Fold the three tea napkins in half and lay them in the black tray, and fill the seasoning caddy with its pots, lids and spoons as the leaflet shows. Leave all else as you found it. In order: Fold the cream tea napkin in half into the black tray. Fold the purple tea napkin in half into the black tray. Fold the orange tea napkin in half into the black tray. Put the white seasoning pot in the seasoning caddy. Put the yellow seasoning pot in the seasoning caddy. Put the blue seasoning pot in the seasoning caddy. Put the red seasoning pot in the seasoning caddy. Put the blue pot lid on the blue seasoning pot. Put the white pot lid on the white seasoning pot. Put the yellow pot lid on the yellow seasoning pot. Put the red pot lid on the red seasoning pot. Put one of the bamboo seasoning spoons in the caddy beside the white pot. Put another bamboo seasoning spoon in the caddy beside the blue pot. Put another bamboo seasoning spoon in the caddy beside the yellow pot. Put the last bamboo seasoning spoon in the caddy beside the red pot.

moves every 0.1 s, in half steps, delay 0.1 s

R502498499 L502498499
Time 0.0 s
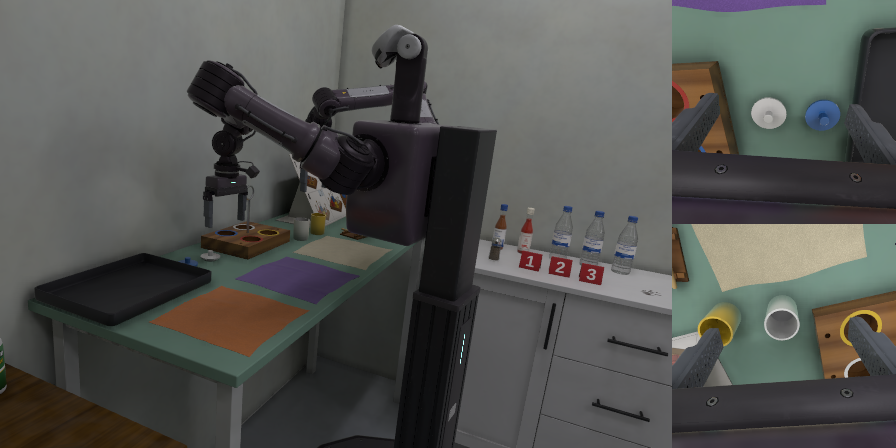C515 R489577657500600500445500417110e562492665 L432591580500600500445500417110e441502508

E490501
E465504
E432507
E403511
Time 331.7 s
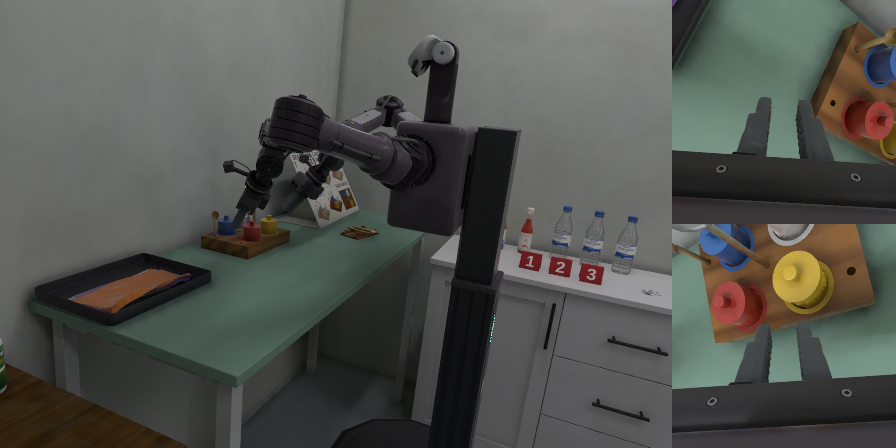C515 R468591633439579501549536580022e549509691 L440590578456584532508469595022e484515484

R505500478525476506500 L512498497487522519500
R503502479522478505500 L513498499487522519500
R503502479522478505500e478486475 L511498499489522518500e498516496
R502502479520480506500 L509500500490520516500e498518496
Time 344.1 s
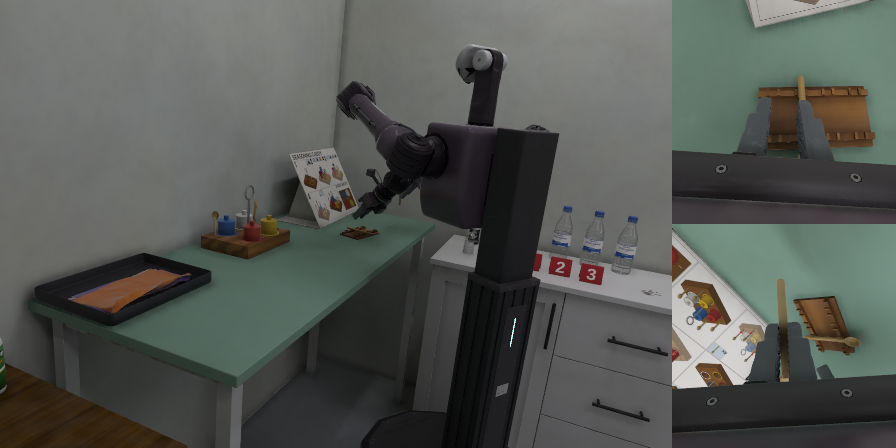C515 R569586712442578522535549420007e684524698 L529604686450571549571501571022e516502632

R516496500478522513500 L506512506500496500500
R514496499478522513500 L506512506501496498500
R514498499479524511500 L506512506503496499500
R513498498479524511500 L506512506502496501500
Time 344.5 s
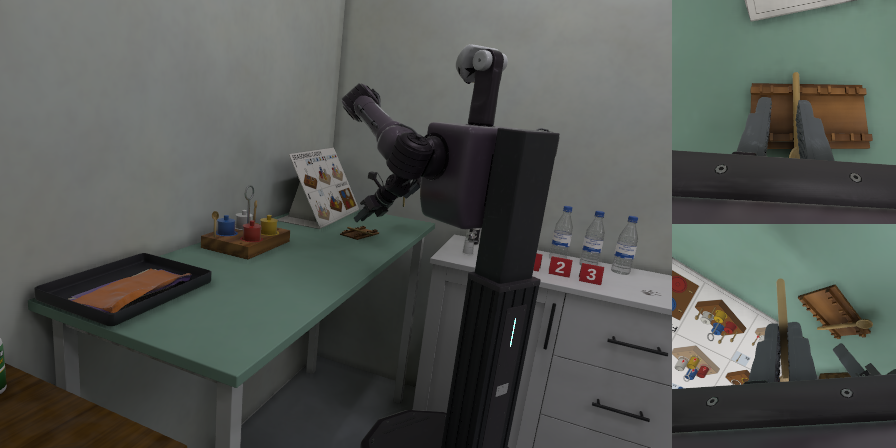C515 R573586713438576521515537408007e690527695 L531607687449571548569500573022e520504635

R513496498479522511500 L507512504500496500500
R513496498480520509500 L505510503500496500500
R513498498483520508500 L503510502
R511498497485518509500 L502512504500498500500
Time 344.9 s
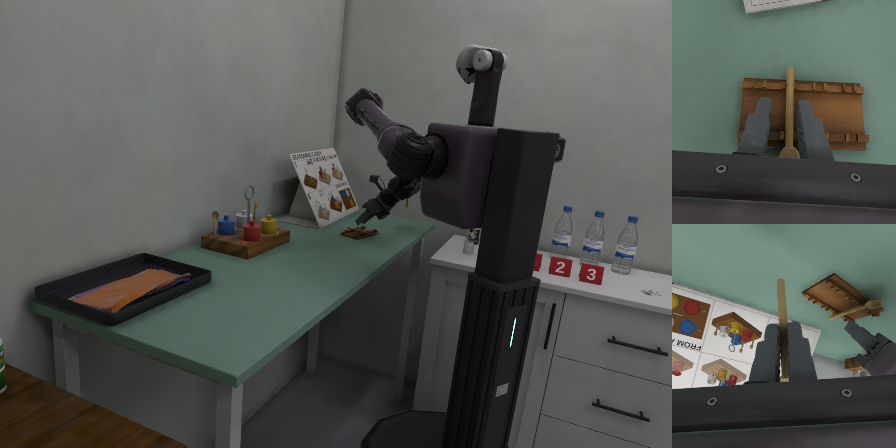C515 R576586713436574520496523403007e695529692 L532610689447571547566500575022e523507638

R509498496486516508500 L503510502500498500500
R508498498486516508500 L502508501500498500500
R508498498487514506500 L502508501502496501500
R507498497490512505500 L502506501
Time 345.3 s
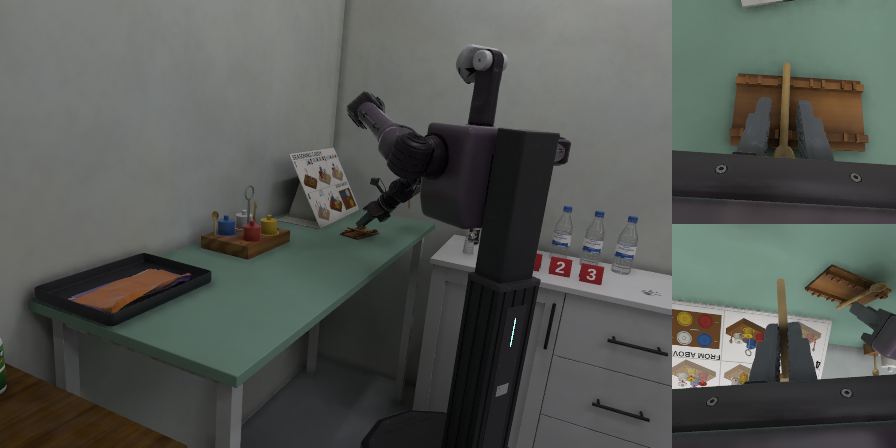C515 R578585713434572520482511402007e698530689 L533612690446571546565500576022e524509640

R505498496492510505500 L502504501
R504498498492508505500 L501504498
R504496498493508503500 L499504497500498500500
R502498497496506502500
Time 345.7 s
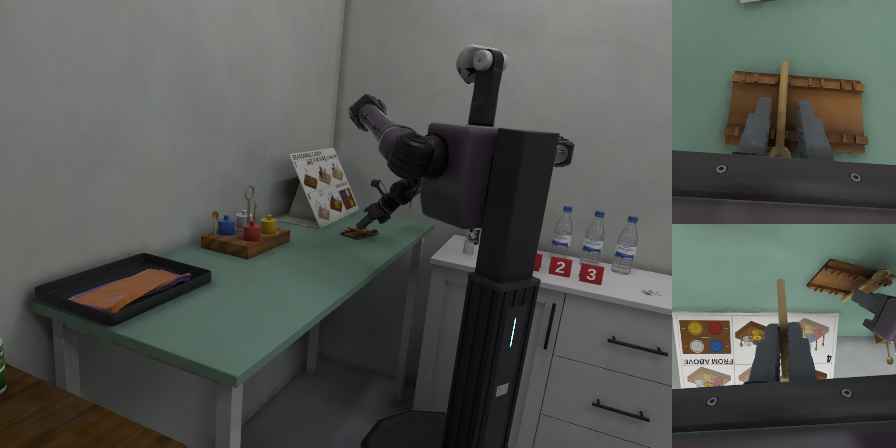C515 R580585713433571520474503403007e700531687 L533614691445570545564500577022e525511641

L501500498
L501500498
R501498498498500499500
hold
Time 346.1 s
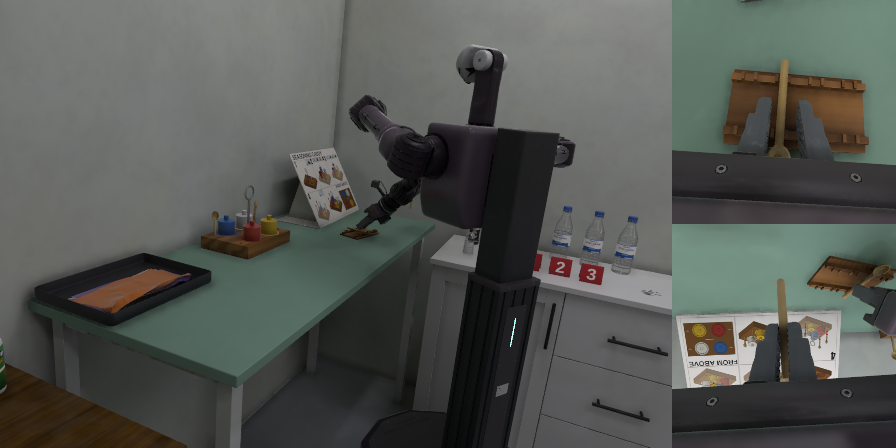C515 R580585713432571521471501404007e701531686 L533614691445570545563500577022e526511641

hold
hold
hold
R496498495 L498498496
hold
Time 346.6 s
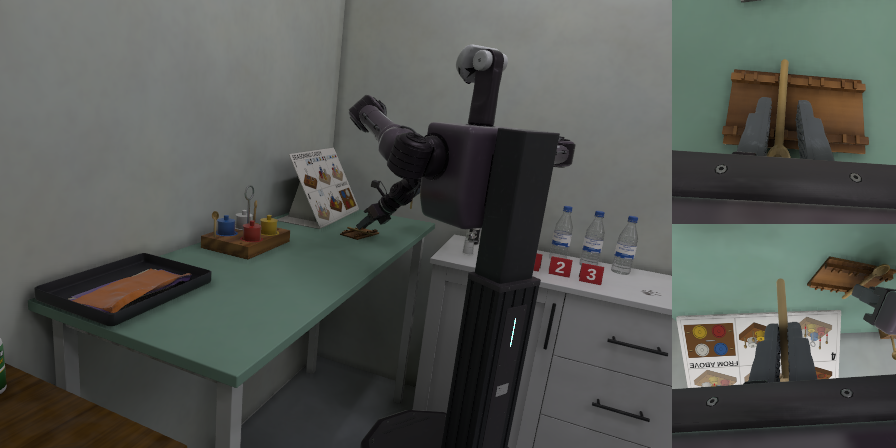C515 R580585713433571520471500404007e701531687 L533614691445570545563500577022e526511641

R496498495 L498500496
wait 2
L499498497
L499500497
L498502499
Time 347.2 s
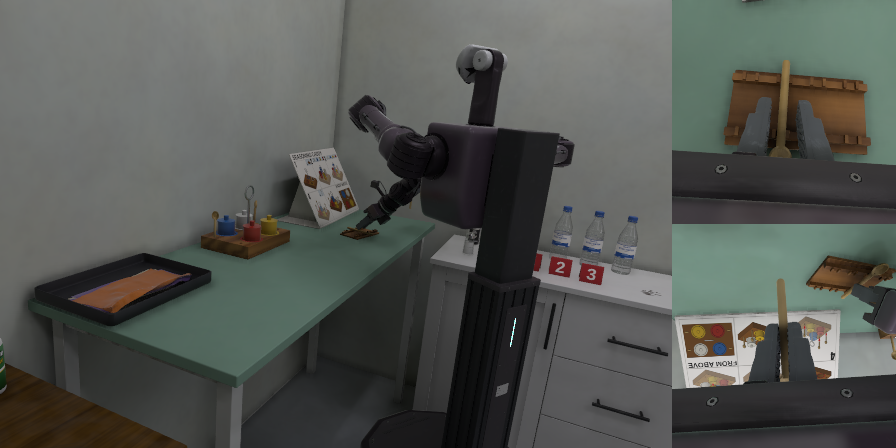C515 R580585713433571520471500404007e700531687 L533614691445570545563500577022e525511641

L498506499
L497508498501500498500
L496508500
L496508500
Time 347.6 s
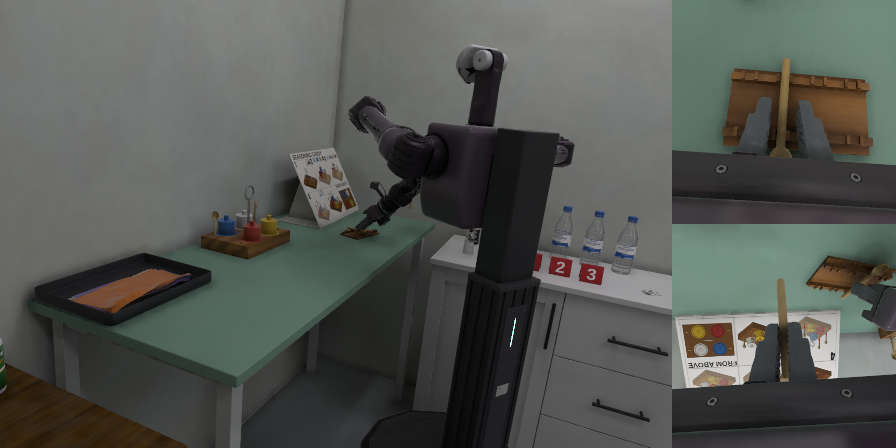C515 R580585713433571520471500404007e700531687 L533616691445571545563500577022e525512641

L496508500
L498508499
L499506497
L499502497
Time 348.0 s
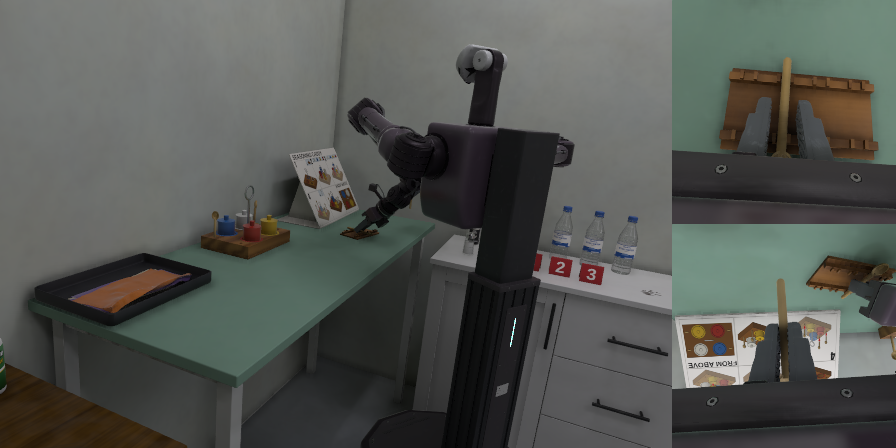C515 R580585713433571520471500404007e700531687 L532618692445571545563500577022e525513642

hold
hold
L499498497500500500478
hold
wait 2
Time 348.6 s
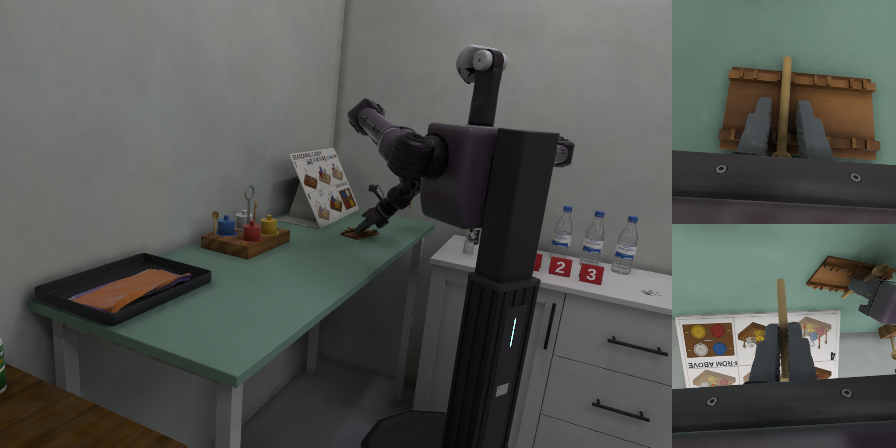C515 R580585713433571520471500404007e700531687 L532618692445571545563500577022e525514642

hold
hold
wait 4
L499494497
L499488497
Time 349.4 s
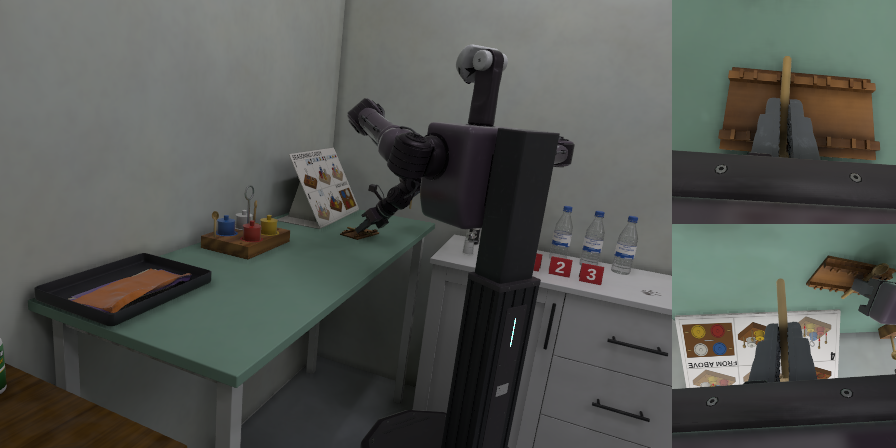C515 R580585713433571520471500404007e700531687 L532618692445571545563500577007e525514642

L499480497
L499474497
L499468497
L499464497e497474489
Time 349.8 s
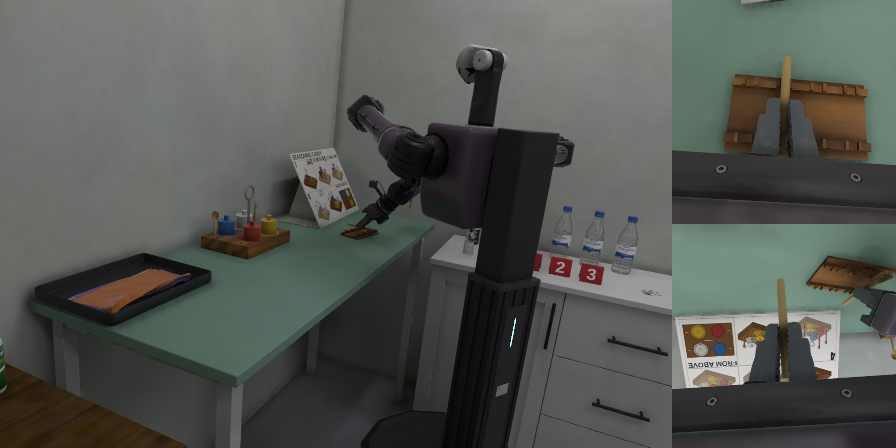C515 R580585713433571520471500404007e700531687 L532614692445571545563500577007e524511641

L499464497501498498500e497470486
L499464497501496494500e499468486
L496464495504488486500e495458478
L491464492507482481500e478464470
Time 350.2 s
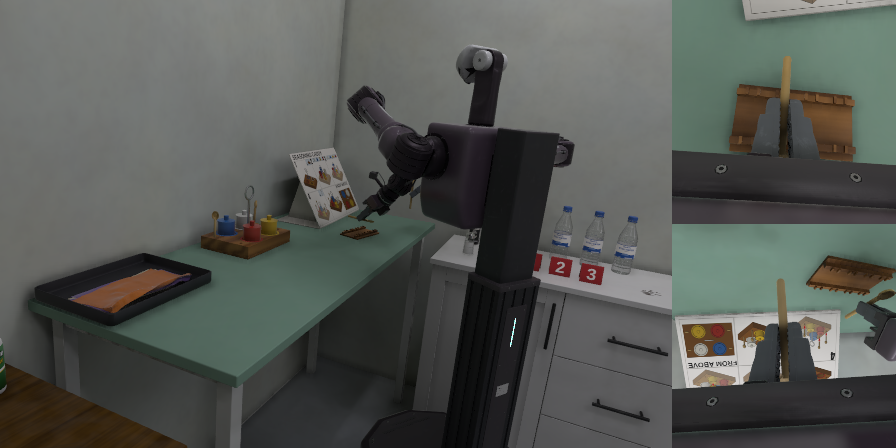C515 R580585713432571520471500404007e700531687 L532606692447572544561497579007e524504638

L484464488509478477500e459476463
L478466486508478475500e448482459
L473468486508478475500
L471470482509478477500
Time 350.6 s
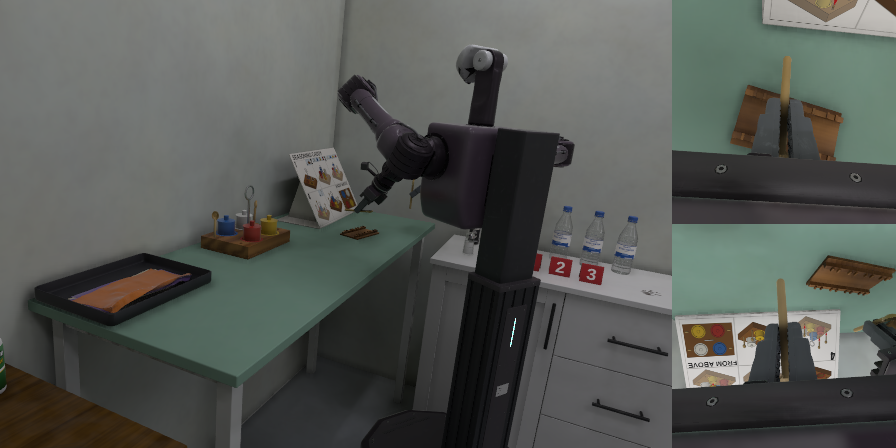C515 R580585713433571520471500404007e700531687 L528598690453579541546482587007e516498629

L469470481509478477500
L469474481508478475500
L470478480508478475500e443512444
L472480481509478477500e448516447
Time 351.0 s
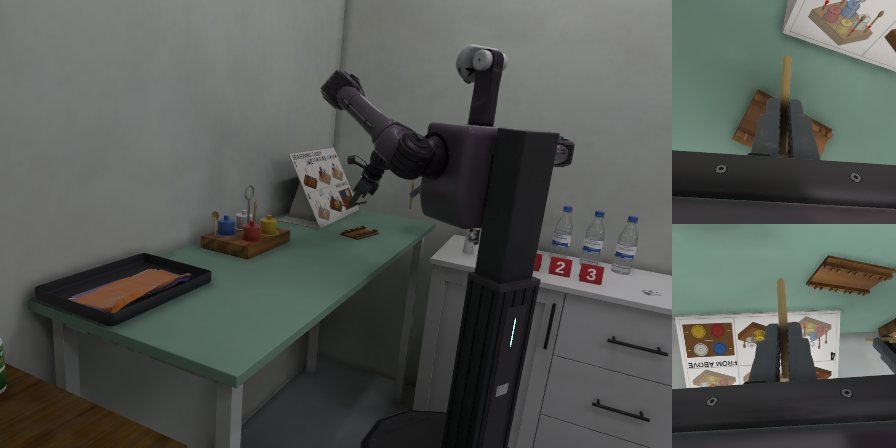C515 R580585713432571520471500404007e700531687 L521593686461584539526470592007e504496618

R499498497 L476484481509478477500e458514451
L481488481508478475500e464512452
L487492483508478475500
L492494483509478477500
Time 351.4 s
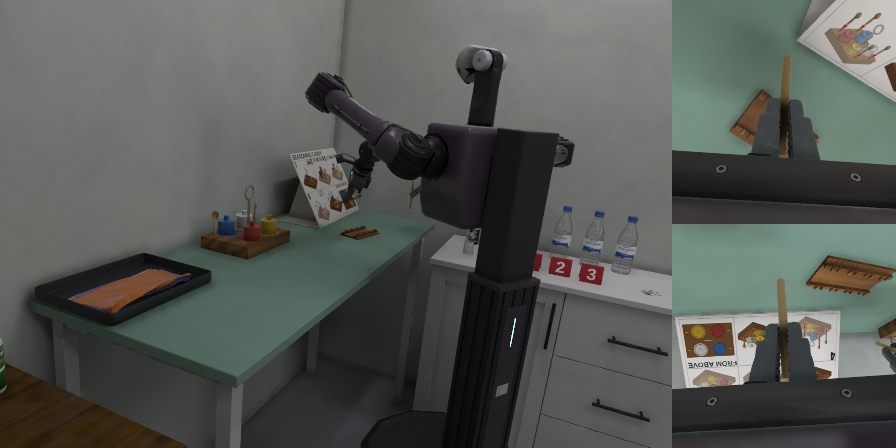C515 R580585713433571520471500404007e700531687 L516590683471587539504461592007e494498606

L495496485509478477500
L495496485508478475500
L495496485508478475500
L495496485509480477500
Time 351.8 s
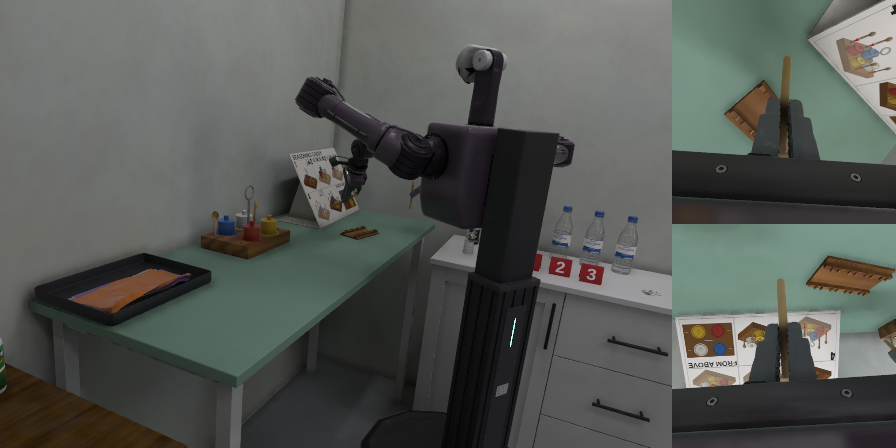C515 R580585713433571520471500404007e700531687 L515589680480589540481456588007e488502597

L495496485509480477500
L495496485507478476500
L496496488508478475500
L496496488510478476500
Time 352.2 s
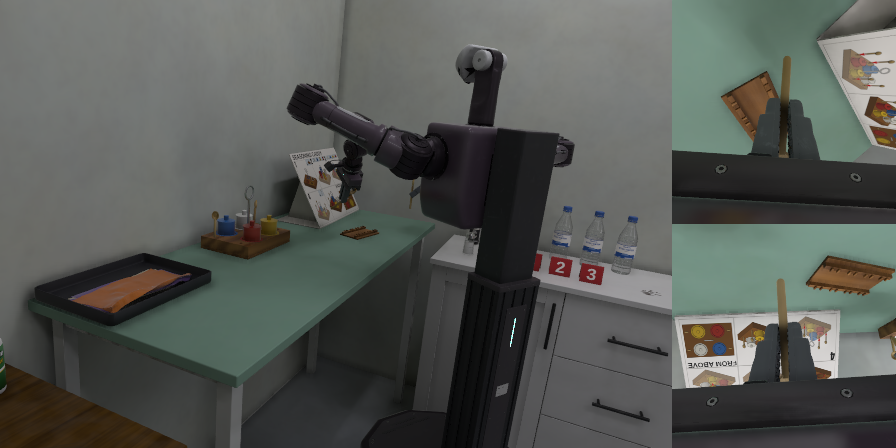C515 R580585713433571520471500404007e700531687 L514588677489589543459456580007e483507587

L496496488510478476500
L497496489507478476500
L496496488507478476500e494516464
L497496489510478476500
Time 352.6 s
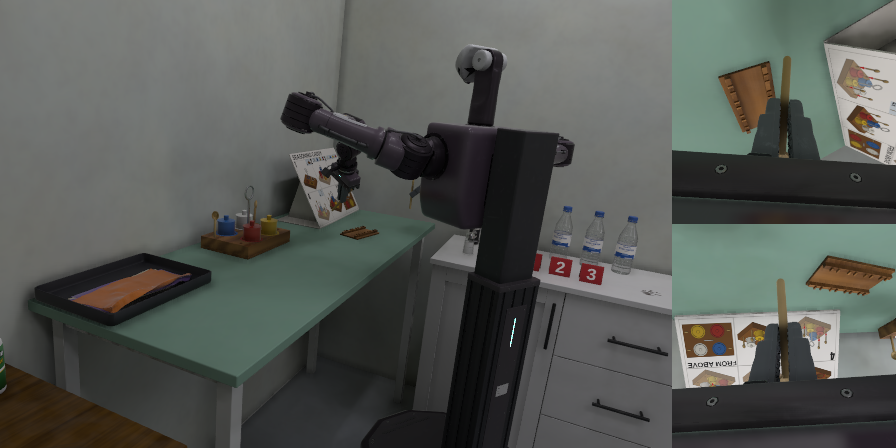C515 R579585713433571520471500404007e700531687 L513587675498588548439461569007e480512578

L497496489510478476500
L497496489507478476500
L496496491507478476500
L497496493510478476500
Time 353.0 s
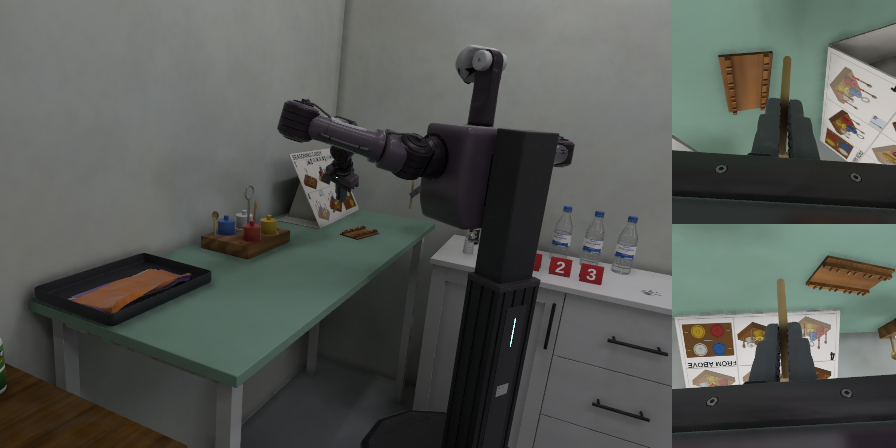C515 R579585713433571520471500404007e700531687 L512587673505584554422470554007e479517569

L499496495510480476500
L498496492509480477500
L498496492507482481500
L499496495507482481500
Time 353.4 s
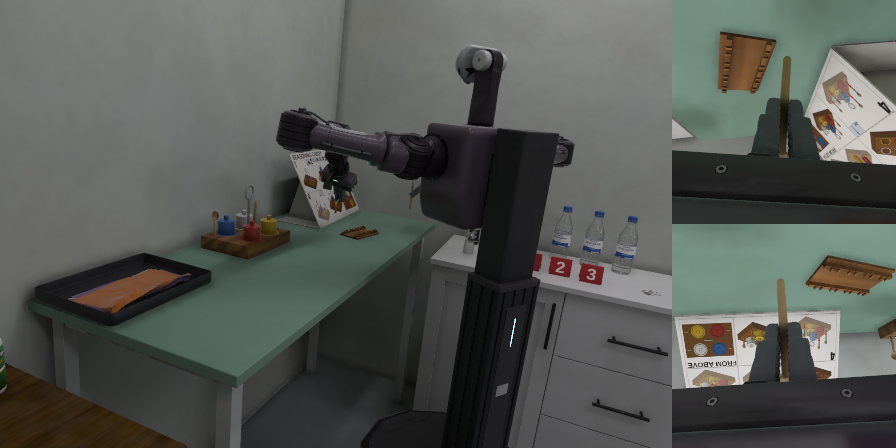C515 R579585713433571520471500404007e700531687 L511586672510578561410481539007e479523560

L499498497506484483500
L499498497505486484500
L501496498506488487500
L502496497505490489500
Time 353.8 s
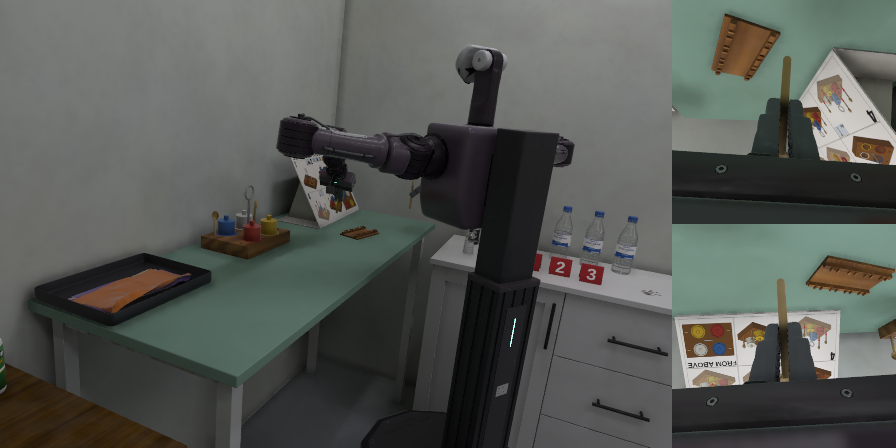C515 R579585713433571520471500404007e700531687 L511586671513574566404492527007e480526555

L499496497505490489500
L499498497504492490500
L501498498502494492500
L501498498503496495500
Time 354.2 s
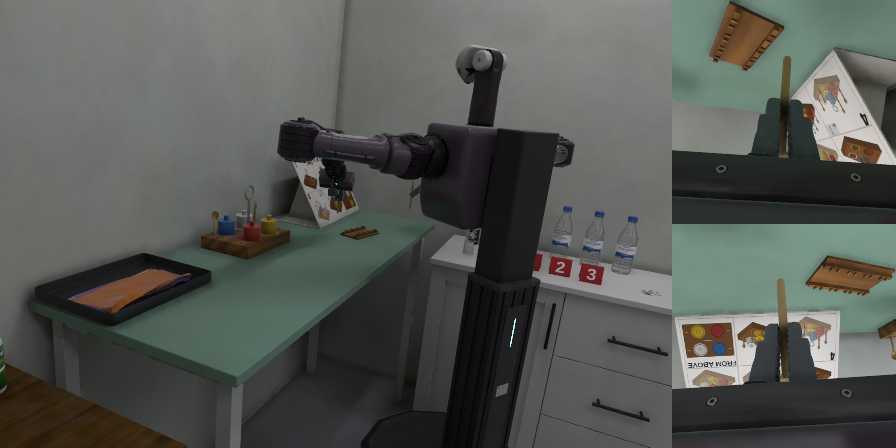C515 R579585713433571520471500404007e700531687 L511586671514571569402499521007e480528552

L501498498501498498500
L502500497
hold
hold
hold
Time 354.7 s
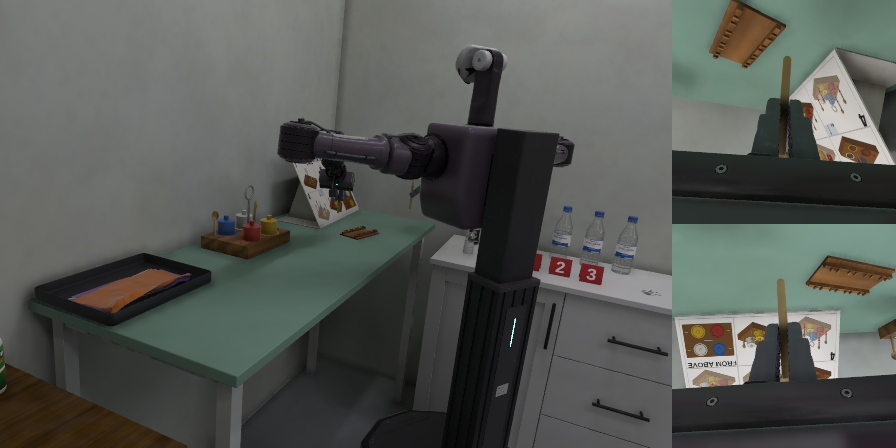C515 R579585713433571520471500404007e700531687 L511586671514571569402500519007e481529551

hold
hold
L503498499
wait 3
B500501503
B501504512
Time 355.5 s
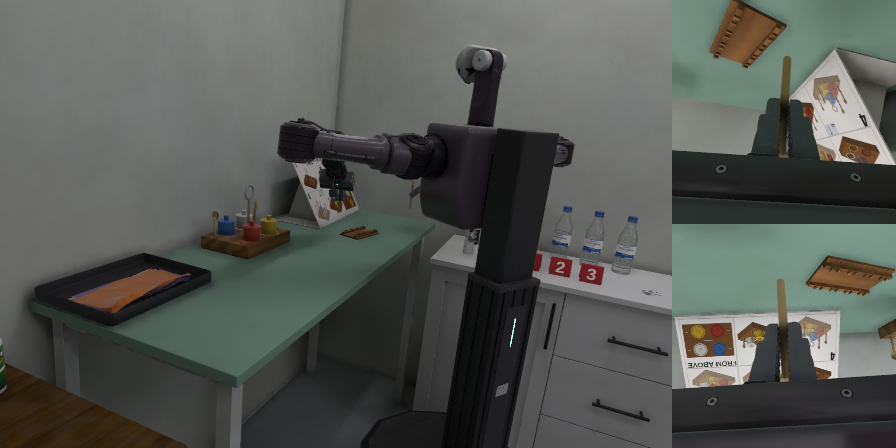C515 R579585713433571520472500404007e700531687 L511585671514571569402500519007e481529551

B503509526
B504514539
B504518550
B504521559
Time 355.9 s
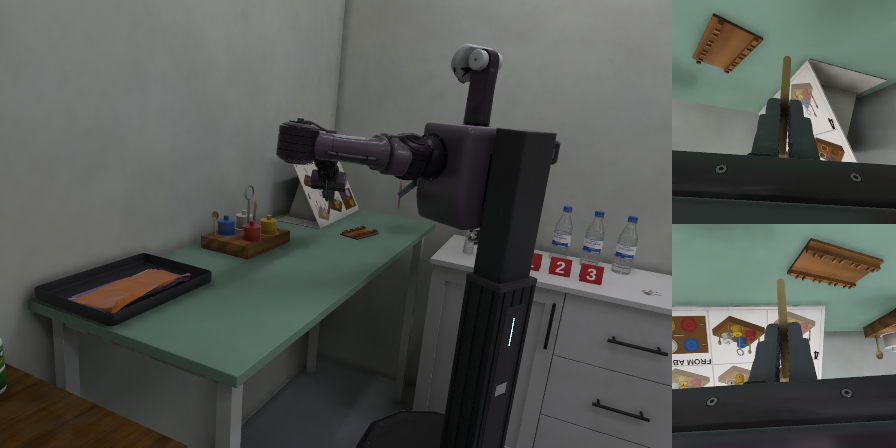C515 R564585709431571514480500402007e689531692 L500585661507571570401500510007e480529541

B505523567
B506525571
B506526573
B505525573
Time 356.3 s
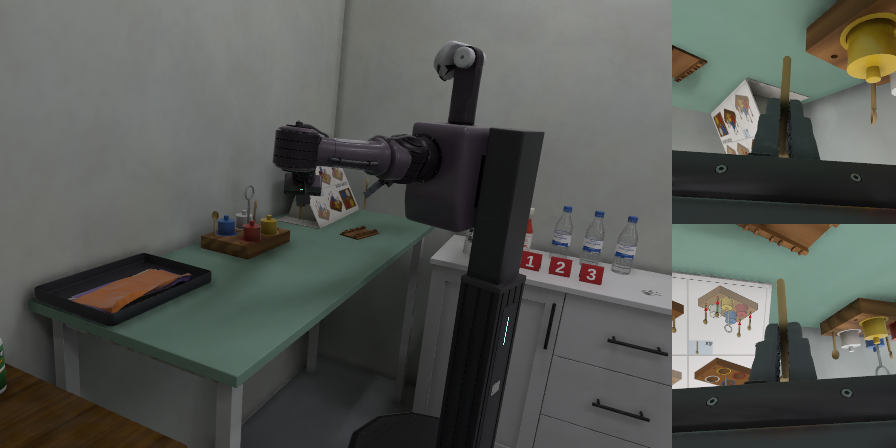C515 R530585693430571499501500400007e658531702 L477585633493571570401500489007e483529513

B505524570
L503498498 B505523565
B504520557
B504516548
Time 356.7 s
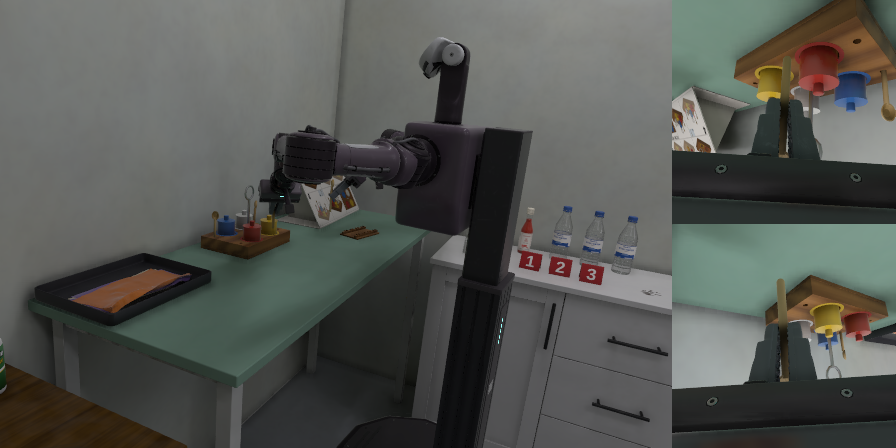C515 R500585670431571485522500402007e622531706 L461586600478571567405501469007e491529484

B503512536
B502508523
B501503509
hold
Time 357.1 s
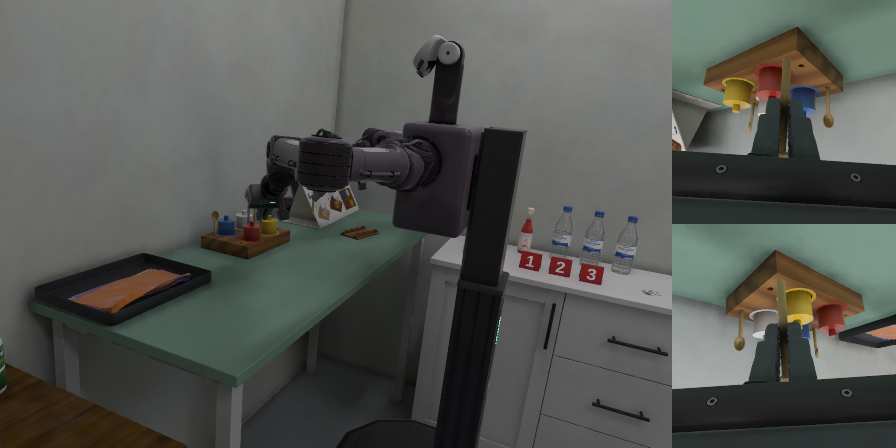C515 R488585657433571478531500405007e603531705 L456586584472571565408501460007e499529469

hold
hold
hold
hold
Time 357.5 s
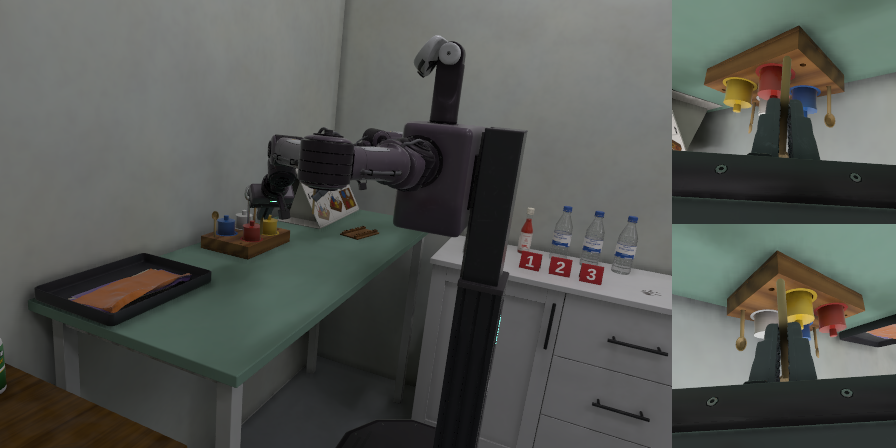C515 R489585658433571478531500405007e603531705 L456585585472571565408500460007e499529469

R496498500500498500500 L496498502500502500500
R490498502 L492498506
R483500505500496500500 L485500511500504500500
R476502506500492500500 L481500515500506500500
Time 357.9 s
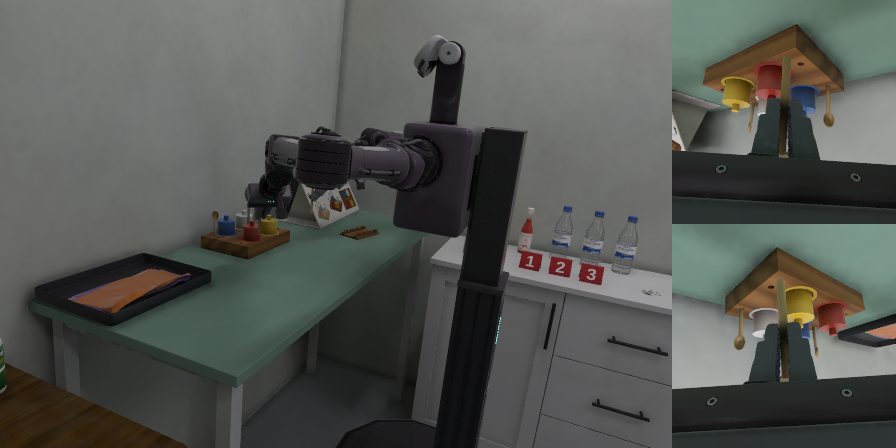C515 R487585658433571477532500405007e602531705 L454586586473571565408500461007e498528470

R471502504500490500500 L478500519501508502500
R467502504501490502500 L474502520501508502500
R461504502501488502500 L471506524500510500500
R459506501500486500500 L470508526500512500500
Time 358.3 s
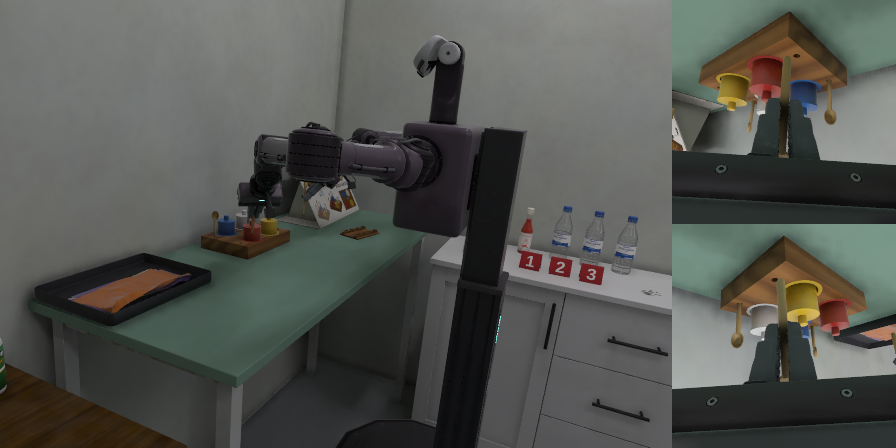C515 R480586659435571472539500408007e596531706 L449586590477571567406500467007e493527474

R460510498500486500500 L471510528500512500500
R461512496501486502500 L474512529500512500500
R465514491501486502500 L479512527501512502500
R469514490500486500500 L482514523501512502500e475492533
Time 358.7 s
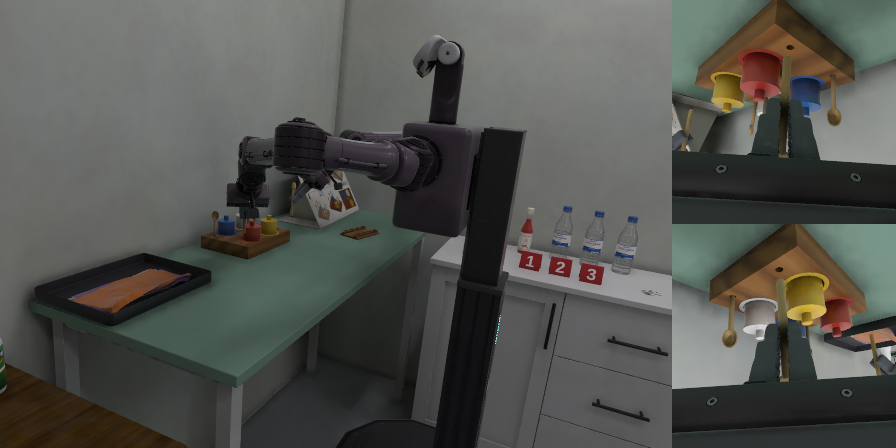C515 R470589659438571466549500413007e586530706 L442589597483571568403500476007e487525481

R474514490 L486514522500508500500
R477514488500496500500 L490514522500504500500
R481516487 L496518521
R484518488 L496518521
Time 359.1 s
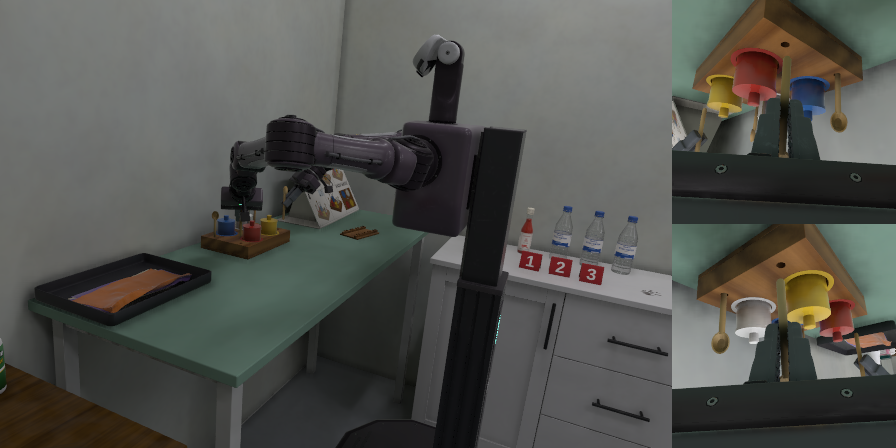C515 R464592657441571462554500416007e578531705 L439593602487571569402500482007e482524487

R486516489 L499516518
R489514490 L502514514
R493512490e484496498 L503510512
R497508493e485498496 L501506508
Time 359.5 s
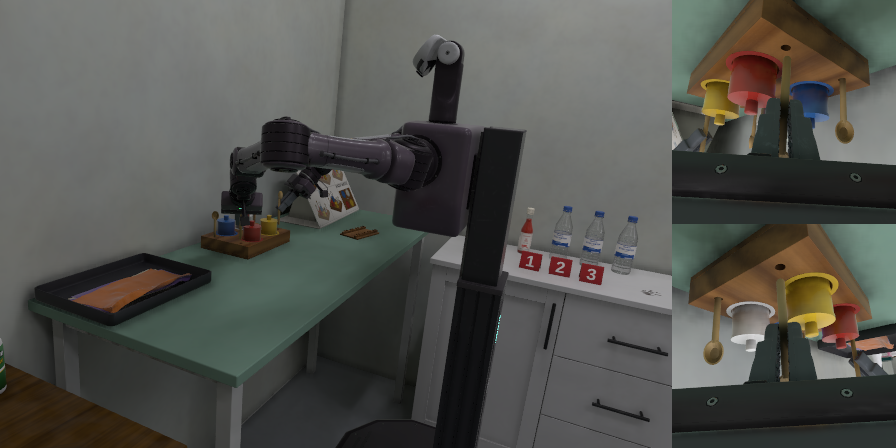C515 R461596654441571462554500416007e573532704 L438597606487571569402500481007e479525492

L502502504
L503500501
hold
hold
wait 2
